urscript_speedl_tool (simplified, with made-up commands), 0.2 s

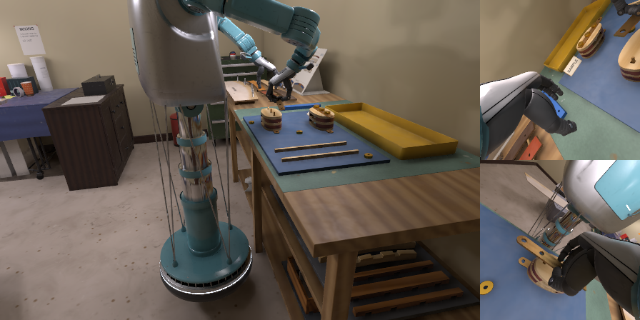R 144 284 1174, 0 100 0, -100 0 -1, 3, tips 18 31 107, 20 62 110, 6 36 101. L 125 266 1445, 0 100 0, -98 0 18, 63, tips 15 -7 124, 22 -86 126, 4 -85 126. Base. Camera 1266, -2 41 91, 100 5 0

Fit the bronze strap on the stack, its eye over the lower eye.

right: speedl(in_tool([-0.079, 0.079, 0.054, -0.01, 0.01, -0.32]), a=5)
right: rq_move(255)
right: set_thumb([0.000, 0.000, 0.000])
right: set_index([0.000, 0.000, 0.000])
right: set_middle([0.000, 0.000, 0.000])
left: speedl(in_tool([0.000, 0.000, 0.000, 0.00, 0.00, 0.00]), a=5)
left: rq_move(86)
left: set_thumb([0.000, 0.000, 0.000])
left: set_index([0.000, 0.000, 0.000])
left: set_middle([0.000, 0.000, 0.000])
set_base([0.000, 0.000, 0.00])
